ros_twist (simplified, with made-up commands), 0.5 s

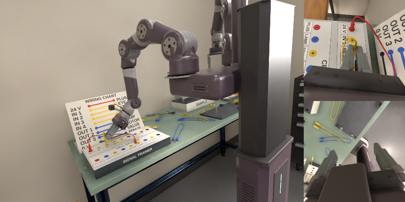R 301 -400 1182, 0 0 -100, -71 -71 0, 94. L 408 407 909, 13 74 -66, 99 -17 1, 11. Base. Camera -383 631 1240, 81 -54 -22, -57 -81 -12

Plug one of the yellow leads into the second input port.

right_twist: {linear: {x: 0.000, y: -0.001, z: 0.000}, angular: {x: 0.00, y: 0.00, z: 0.00}}
right_gripper: {position: 0.094}
left_twist: {linear: {x: 0.001, y: -0.001, z: -0.001}, angular: {x: 0.00, y: 0.00, z: 0.00}}
left_gripper: {position: 0.000}
cmd_vel: {linear: {x: 0.000, y: 0.000}, angular: {z: 0.000}}
